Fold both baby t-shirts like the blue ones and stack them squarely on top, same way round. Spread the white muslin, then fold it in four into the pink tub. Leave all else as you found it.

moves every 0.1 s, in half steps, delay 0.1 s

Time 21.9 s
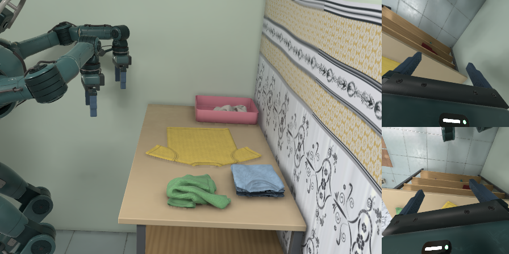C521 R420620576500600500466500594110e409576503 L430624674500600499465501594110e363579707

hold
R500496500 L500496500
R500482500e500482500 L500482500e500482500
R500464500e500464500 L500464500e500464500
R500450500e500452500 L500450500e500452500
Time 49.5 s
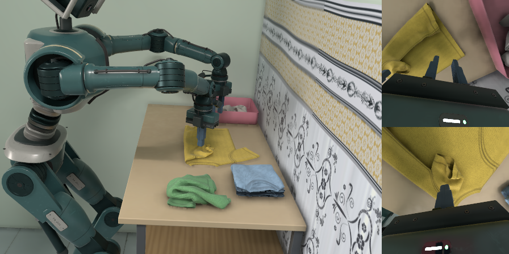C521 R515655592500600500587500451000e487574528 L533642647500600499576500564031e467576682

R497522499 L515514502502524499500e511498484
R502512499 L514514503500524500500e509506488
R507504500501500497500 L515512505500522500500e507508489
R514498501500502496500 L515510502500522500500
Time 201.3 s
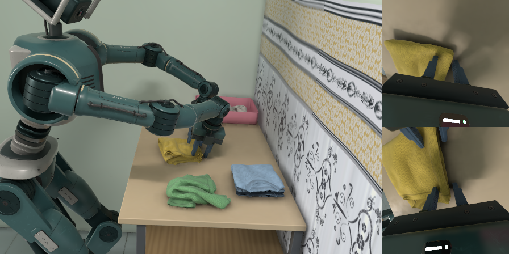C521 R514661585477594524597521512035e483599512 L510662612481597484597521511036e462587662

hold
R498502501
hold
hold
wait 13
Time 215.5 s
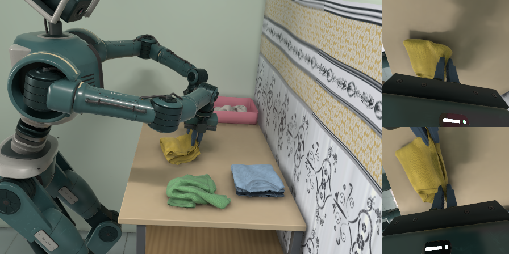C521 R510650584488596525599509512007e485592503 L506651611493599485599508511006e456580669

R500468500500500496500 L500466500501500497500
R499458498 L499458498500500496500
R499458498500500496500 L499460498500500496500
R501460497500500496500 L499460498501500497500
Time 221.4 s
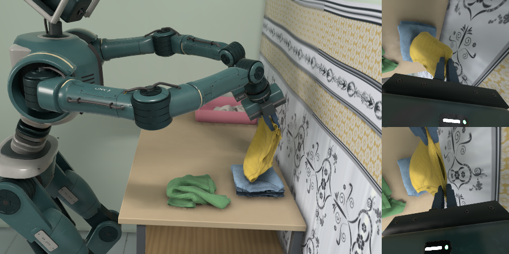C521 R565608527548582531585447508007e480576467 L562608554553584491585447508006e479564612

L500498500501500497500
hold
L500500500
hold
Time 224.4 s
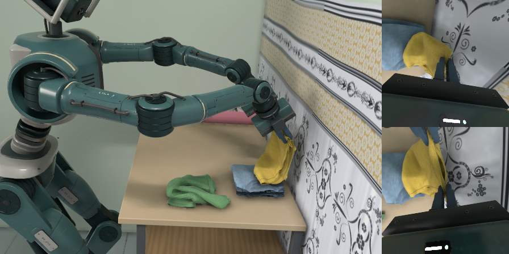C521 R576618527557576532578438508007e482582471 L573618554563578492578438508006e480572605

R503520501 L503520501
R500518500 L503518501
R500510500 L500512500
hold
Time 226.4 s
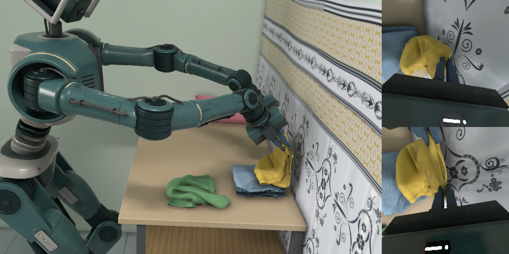C521 R576625527569570520572431494007e481584469 L578625555567572480572431494006e480579609

R500512500 L496512500
hold
hold
hold
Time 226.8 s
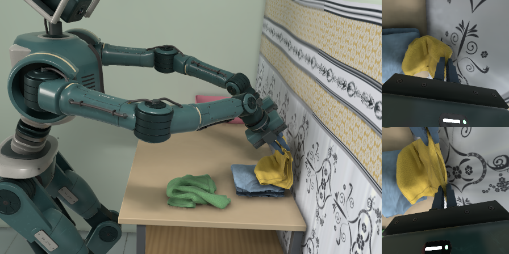C521 R576627527569570520572431494007e481585469 L577627555567571481572431494006e480579610

hold
R493500500500496500500 L493500500499498498500
R483502499e499500491 L481502500499496498500e500484516
R478504499500496500500 L475504501502494499500
R478504499500494500500 L475504501500494500500
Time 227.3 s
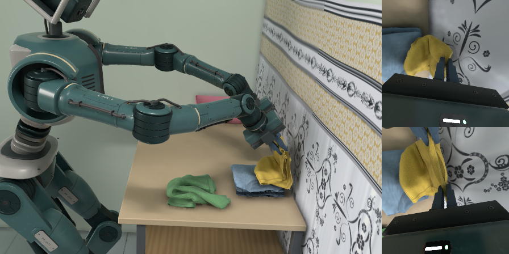C521 R574627527568570522572431495007e480585467 L575627554568571482571430496006e480578612

R478506499500494500500 L475508501500496500500
R478508499500496500500 L473508502500496500500
R477510500500494500500 L469508500500494500500
R474512500500494500500 L468510501500494500500
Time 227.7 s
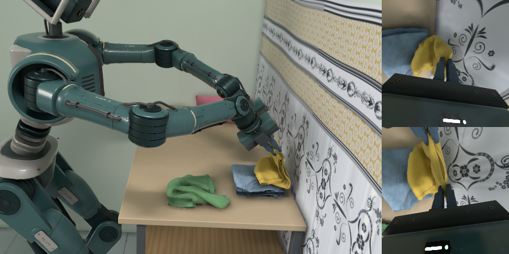C521 R569628527568570524572431498007e478585463 L570629555569571484572430498006e480575616

R472514501500494500500 L467514499500494500500
R472514501500494500500 L465516500501494502500
R473516498500494500500 L467516499501492502500
R473518498500494500500 L468516501500494500500
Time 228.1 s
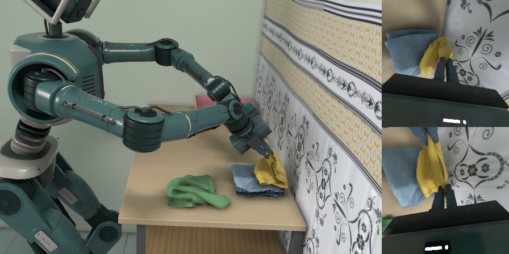C521 R564631527567569527572431501007e476587459 L562631555569571488572430501006e480574619

R474520500500494500500 L469520500500496500500
R475522501500496500500 L471522502500496500500
R477524500500496500500 L472524501500496500500
R477526500 L472526501500496500500
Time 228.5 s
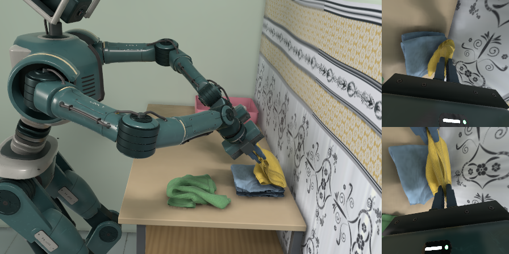C521 R558635527566569530572431504007e473589456 L556635554570571490572430504006e480575621

R480524498500498500500 L476526498500496500500e500502500
R481524500500498500500 L478524499
R483522499500498500500 L483520499
R486522499 L484522500501500502500
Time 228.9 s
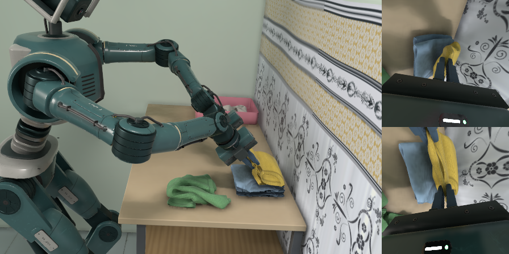C521 R554640527565569531572431505007e471591454 L551640554570571491571430506006e480576622

R488518500499500503500 L488520500
R488520500 L488520500499500503500
R490518499 L491518501
R493516500 L493516500
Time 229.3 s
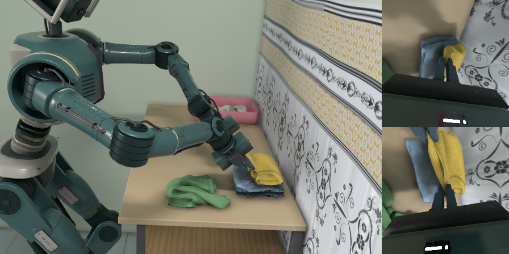C521 R551644527564570531573431506007e470593453 L549645554569572491572431506006e480578622

R496510500
hold
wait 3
R499504498 L498504501
R497506499 L496508500
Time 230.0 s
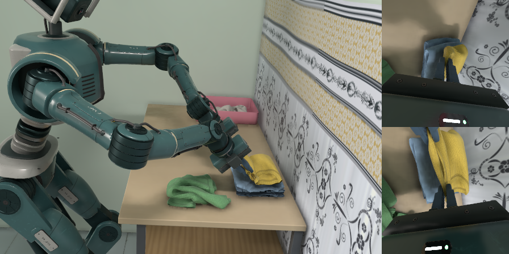C521 R550646527564570531573431506007e470594452 L548646554569572491573431506006e480579622

R493510500 L493512500
R491512501 L491512501
R490512499 L491512501
R493512500 L491512501
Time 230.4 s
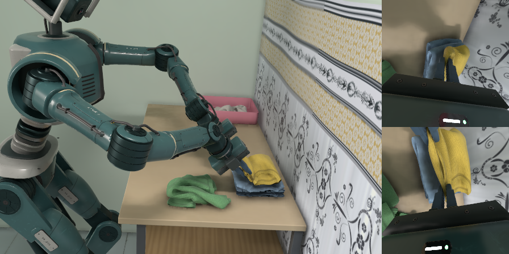C521 R549648527564570531573431506007e469595452 L546648554569572491572431506006e480581623

R493512500 L493510500
R493510500 L494508501
hold
L498502501
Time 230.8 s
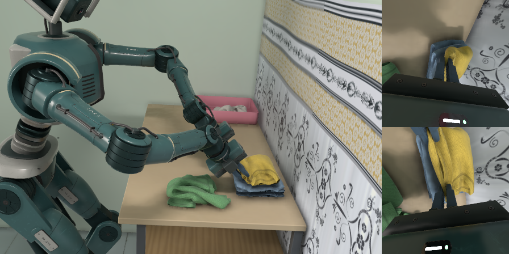C521 R548650527564570531572431506007e469596452 L545650554569572491572431506006e480582623

hold
hold
R500500500501500502507 L500500500501498502508
R500500500501500502513 L500500500501498502514
R502498499 L502496499500500500500
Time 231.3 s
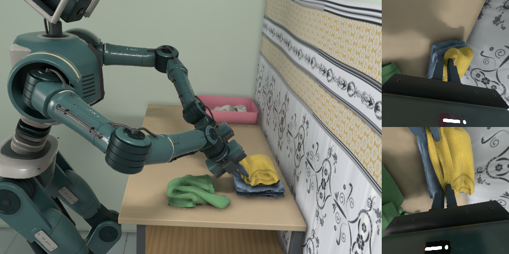C521 R548650527564570531573432505012e469596452 L545650554569572492573432506014e480582623

R500498500498500501511 L499498498500502500508
R500496500 L500494500
R498496501500500500507 L500494500500500500506
R498494501 L500494500
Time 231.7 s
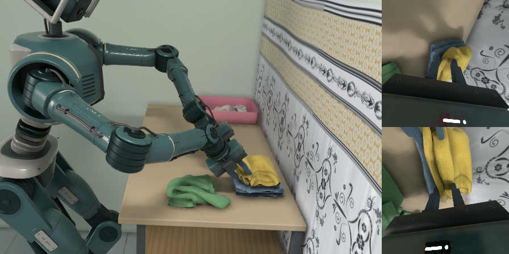C521 R548649527564571531573432506031e469596452 L545650554569572492573432505031e480581623

R497496499 L497496499
R495494499 L496494500
R493494500 L491494501
R487494501 L486494499498500501500
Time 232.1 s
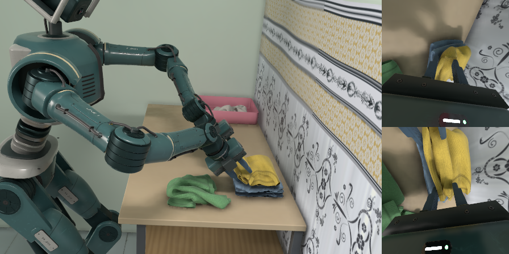C521 R547648527564571531573432505034e469595451 L544648554569572492573432506033e480581623

R481494500499500503500 L481496500
R476496498 L477496500499500503500
R475494501 L477494500
R477494500 L476494498
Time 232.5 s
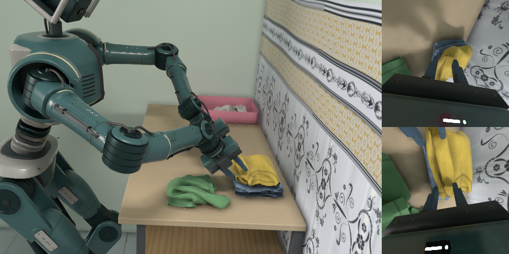C521 R543647527563571531574433506034e467595449 L540648554568573491574433506033e479580625

R478492499499500503500e494498494 L477492500501500502500e499486503
R479490501499500505500e498486492 L479490501500500504500
R481486500501500509500 L481484500499500510500
R483480499500500512500 L481482500500500512500
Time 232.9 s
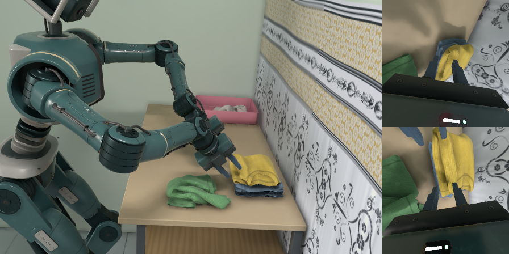C521 R538645527561573530575434506034e466594448 L535646554566575491575434506033e479577626

R483476499498498513500 L483476499500500512500
R484474500497498511500 L484476500500500512500
R484474500499500510500 L487476501499500510500
R491482501 L491482501499500505500
